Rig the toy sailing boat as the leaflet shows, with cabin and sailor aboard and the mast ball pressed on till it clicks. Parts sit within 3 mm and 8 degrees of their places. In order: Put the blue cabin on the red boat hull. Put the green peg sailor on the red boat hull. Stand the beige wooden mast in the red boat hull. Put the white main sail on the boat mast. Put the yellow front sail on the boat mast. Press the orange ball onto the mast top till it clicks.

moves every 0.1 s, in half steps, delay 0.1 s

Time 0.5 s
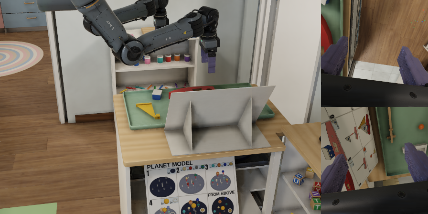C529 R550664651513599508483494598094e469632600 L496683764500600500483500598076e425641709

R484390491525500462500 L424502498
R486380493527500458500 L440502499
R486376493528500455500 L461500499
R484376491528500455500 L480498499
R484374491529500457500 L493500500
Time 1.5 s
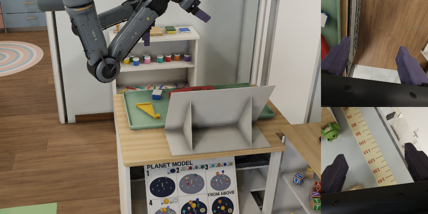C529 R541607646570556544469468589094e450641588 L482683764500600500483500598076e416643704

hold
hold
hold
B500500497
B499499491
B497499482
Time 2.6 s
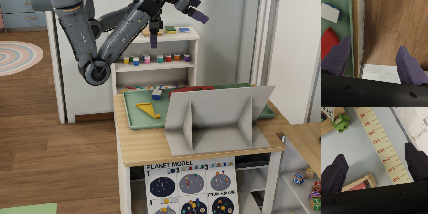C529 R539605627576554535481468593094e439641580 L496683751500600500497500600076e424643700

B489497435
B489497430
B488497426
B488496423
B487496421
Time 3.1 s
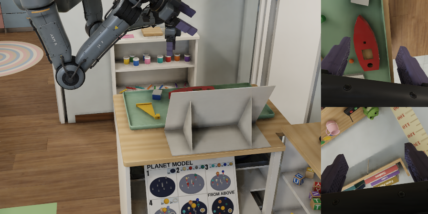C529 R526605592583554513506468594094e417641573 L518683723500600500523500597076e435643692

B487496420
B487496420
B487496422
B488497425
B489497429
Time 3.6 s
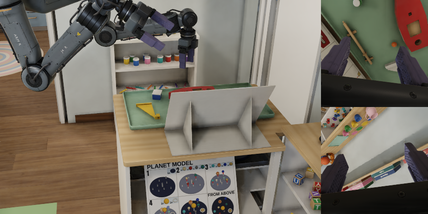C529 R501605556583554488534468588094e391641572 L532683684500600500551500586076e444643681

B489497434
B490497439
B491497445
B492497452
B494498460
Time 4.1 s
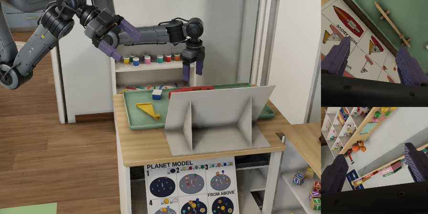C529 R474605536578554469554468578094e372641576 L535683652500600500570500571076e448643670

B495498469
B496499478
B498499487
hold
hold
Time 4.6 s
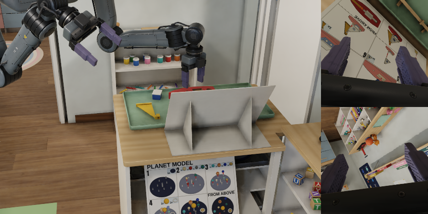C529 R463605529575554462561468572094e366641578 L534683640500600500576500564076e449643666

hold
hold
hold
L495496496499500496490
L489490491498500489500
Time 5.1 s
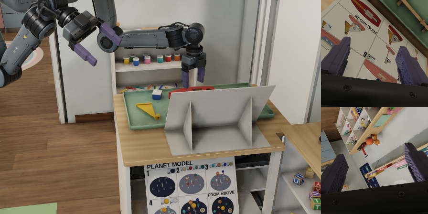C529 R463605529575554462561468572094e366641578 L535683640500600500576500565076e448643667

L477484484495500482500
L468476478491500472500
L461468471488500464500
L457462468486500461500
L460462469487500463500
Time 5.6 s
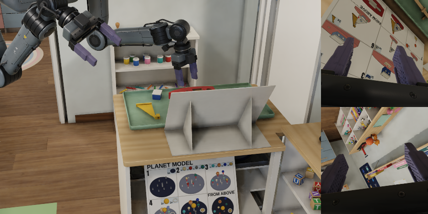C529 R463605529575555462561468572094e366641578 L527676634525597493574485565066e431642679

L467468472491500468500
L478478481493500478500
L485488488494502487500
L492494491
hold
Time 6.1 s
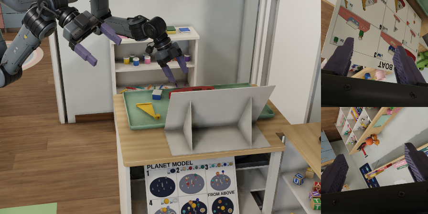C529 R463605529575554462561468572094e366641578 L519670629546588486570474566066e435635703

hold
L500502500
hold
L501500497502502499500
L503496491504510495500
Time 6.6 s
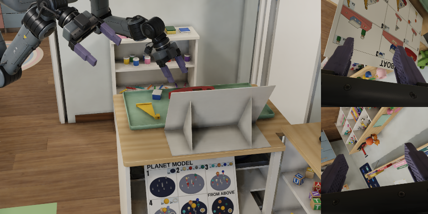C529 R463605529575554462561468572094e366641578 L519670628546588486570474566066e436635703

L505492482506520491500
L502492474508528487500
L501490466511538483500e536488522
L501488461513548480500e534488518
L491490453516556477500e548482528
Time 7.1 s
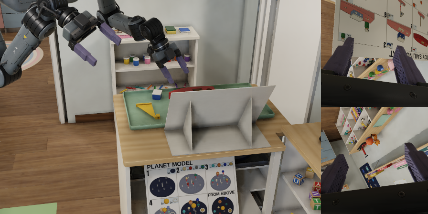C529 R463605529575554462561468572094e366641578 L520668623551584481580463548066e444632709

L486494454518562473500e562472536
L480498456522566471500e566466535
L469504461524570472500
L460510469526572471500
L455516479526572471500
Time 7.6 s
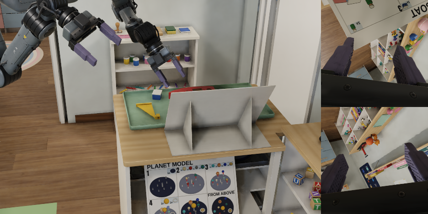C529 R463605529575554461561468572094e366641578 L514667610554575462575437481066e466621719

L451522492527572472500e571442527
L449528503527570475500e570436523
L452530515525566476500e567434518
L454530525524562479500e561436512
L459528532523556480500e554438510
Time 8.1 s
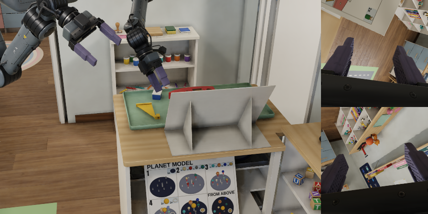C529 R463605529575554462561468572094e366641578 L501674610543574449526435428066e484604725

L466526535521550484500e547444505
L473522535517542486500e540450502
L479518533515534490500e533458500
L484514527510524493500e523468499
L489510519507516496500
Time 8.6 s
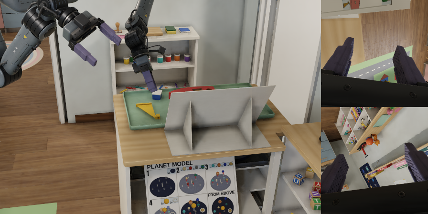C529 R463605529575554462561468572094e366641578 L493680619532578446485448416066e494592725

L494504509503508498500
hold
hold
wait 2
L499502506502504499500
L494506513505512497500
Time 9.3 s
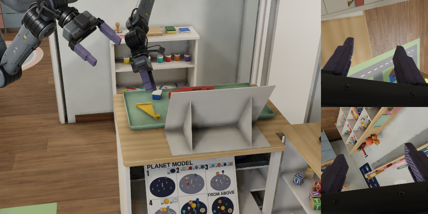C529 R463605529575554462561468572094e366641578 L492681621530579446480450416066e495590725

L491510525508520494500
L487512538512526492500e524462496
L484514552515534490500e532450491
L484514563518542488500e532442491
L485514579523546487500e534432487
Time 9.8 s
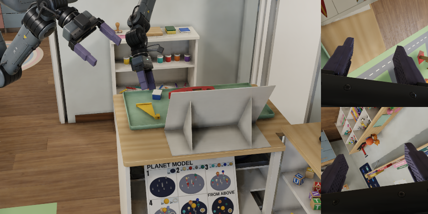C529 R463605529575554462561468572094e366641578 L489684632523583448455462419066e502579724

L485512594523550487500
L494506607526554488500
L496500620527556490500
L503490628527556490500e528406467
L511478632528554491500e520406465
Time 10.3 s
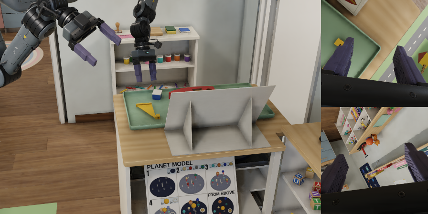C529 R463605529575554462561468572094e366641578 L486685661509592461417486446066e511555717

L516466633529552493500e513404462
L520458631527550494500e510410457
L520450624524546496500e505416456
L521442615525542498500e499420455
L523440600522536497500e494428458
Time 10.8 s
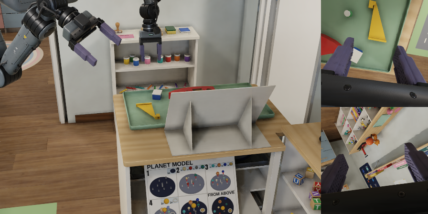C529 R463605529575554462561468572094e366641578 L491674696502598482401500489066e513531705

L521442587519530499500e492438462
L517446573517526501500e491448465
L514452558514520500500
L509464539509514499500
L505476526504508499500
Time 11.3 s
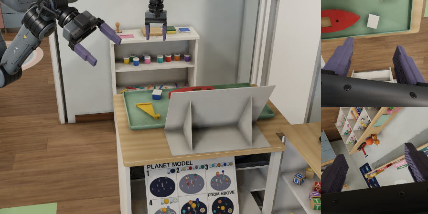C529 R463605529575554462561468572094e366641578 L496659717500600498401500515066e510517696

L502490513503504501500
hold
hold
hold
R500502500 L500502500
R500508500e500508500 L500508500e498506501
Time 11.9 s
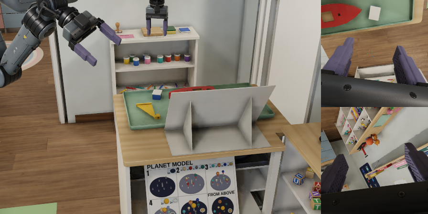C529 R463605529575554462561468572094e366641578 L497657719500600500402500517066e510517696

R500518500e500518500 L500516500e498516501
R500526500e502528499 L500526500e497524499
R500534500e502536499 L500534500e499534498
R500542500e500542500 L500542500e500542500
R500548500e496544501 L500548500e502546503
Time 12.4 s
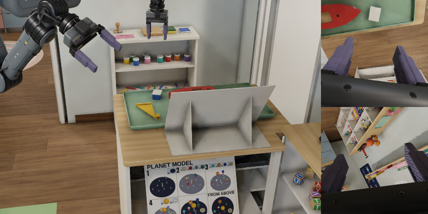C529 R463612529575554462561468572094e366649578 L497664719500600500402500517066e510525696

R500552500e491544501 L500552500e502550506
R500548500e493542500 L500548500e502548503
R500542500e497540499 L499542498e501542502
R500538500e501540502 L500538500e499538498
R500538500e501540502 L500538500e499538498
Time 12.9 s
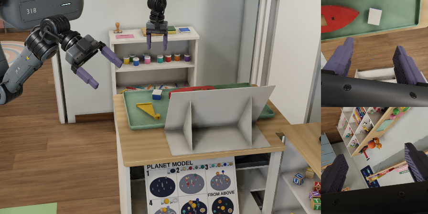C529 R463625529575554462561468572094e365661578 L497677719500600500402500517066e510537697

R500540500e500540500 L500540500e500540500
R500540500e500540500 L500540500e500540500
R500542500e500540500 L500542500e500540500
R500540500e500540500 L500540500e500540500
R500538500e502540499 L500538500e499538498
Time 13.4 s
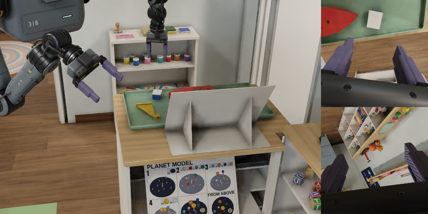C529 R463637529575554462561468572094e365672578 L497688719500600500402500517066e511549697

R500538500e500540500 L500538500e499538498
R500538500e501540502 L500540500e500538500
R500542500e498540501 L500542500e500540500
R500540500e500540500 L500538500e499538498
R500540500e500540500 L500538500e499538498
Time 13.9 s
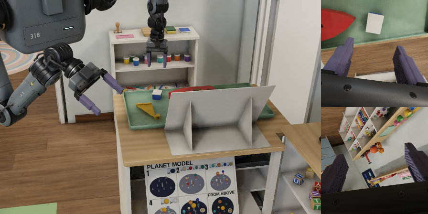C529 R463648529575554462561468572094e365683578 L497699719500600500402500517066e510560697

R500538500e500540500 L500540500e500540500
R500540500e500540500 L500540500e500540500
R500540500e500540500 L500540500e500540500
R500540500e500540500 L500540500e500540500
R500540500e500540500 L500540500e500540500
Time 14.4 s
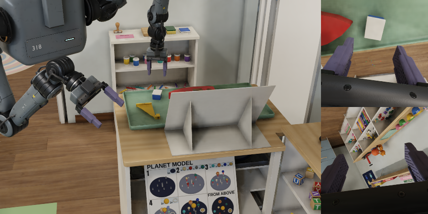C529 R463659529575554462561468572094e365694578 L497710719500600500402500517066e510571697

R500538500e502540499 L500538500e499538498
R500538500e503540501 L500540500e499540498
R500536500e504540502 L500538500e501538497
R500530500e507538500 L500530500e498532494
R500522500e509530499 L500520500e497522492
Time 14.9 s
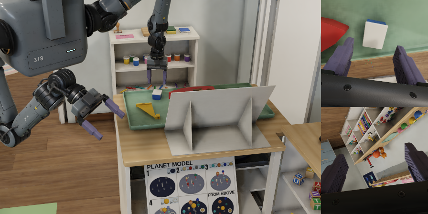C529 R463669529575554462561468572094e366705578 L497721719500600500402500517066e510581696

R500512500e504516499 L502512499
R500504500e500504500
L500502500
hold
hold
hold
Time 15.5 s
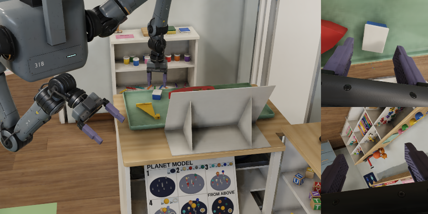C529 R463671529575554462561468572094e366707578 L497723719500600500402500517066e510583696

L500508500
L500518500
L500530500
L500540500
L501538502
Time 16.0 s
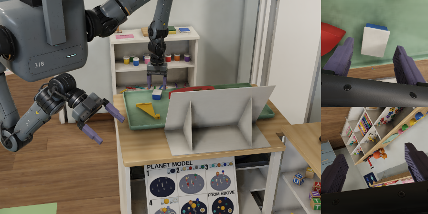C529 R463671529575554462561468572094e366707578 L497729719500600500402500517066e511588699

L500530500
L500520500
L500512500
L500506500
hold
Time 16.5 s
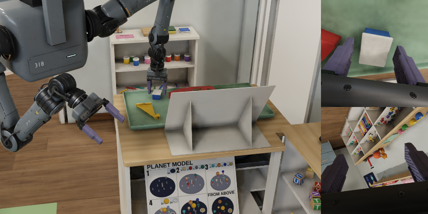C529 R463671529575554462561468572094e366707578 L497734719500600500402500517066e512592702

hold
L500500500500500500460
L500500500500500500460
L500500500500500500460
hold
L500500500500500500460
L500500500500500500460
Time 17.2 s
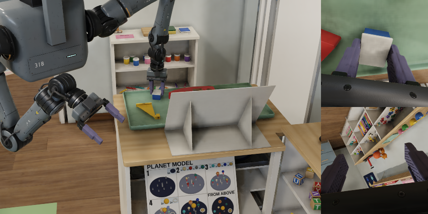C529 R463671529575554462561468572094e366707578 L497734719500600500402500517043e512592702

L500498500500500500490
L500492500500500500490
L500484500500498500490
L502470499500490500500
L503456501500480500500
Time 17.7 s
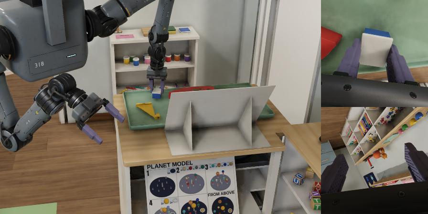C529 R463671529575554462561468572094e366707578 L497730719500600500401500514043e511589700

L513452501500464500500
L526456502498448501500
L544470505498438501500
L559484506500432500500
L570492504501428502500
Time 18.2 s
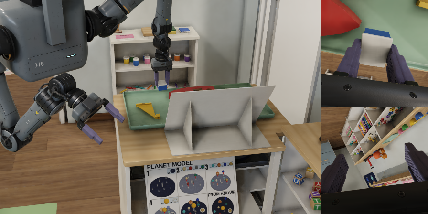C529 R463671529575554462561468572094e366707578 L506721720500600499406500465043e507579697

L575496505503428501500
L577500507502430499500
L575502505499428498500
L577500507500428500500
L577500507502428499500
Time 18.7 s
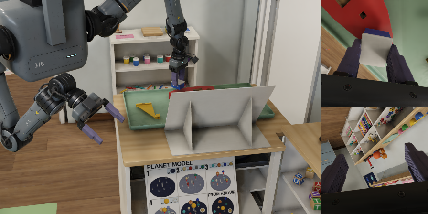C529 R463671529575554462561468572094e366707578 L527720722499600500450499413043e506580701

L575500505502428499500e502518518
L573500505500430500500e505522518
L565500505500440500500
L554504505502450499500
L534508504502466499500
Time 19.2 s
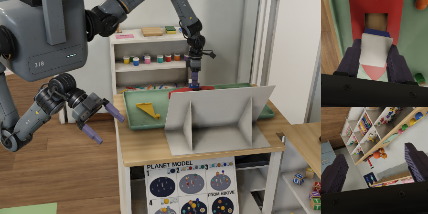C529 R463671529575554462561468572094e366707578 L546721723499600500509500400043e507586707

L517508501500482500500
L507506500
L503504501
hold
hold
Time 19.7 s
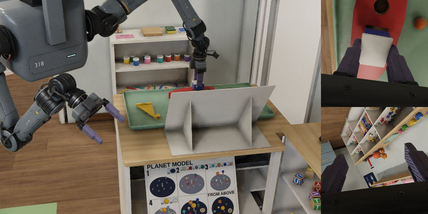C529 R463671529575554462561468572094e366707578 L548722723499600500517500401043e507588708

hold
L500504500
L500508500
L502512499
L502514499
L500512500
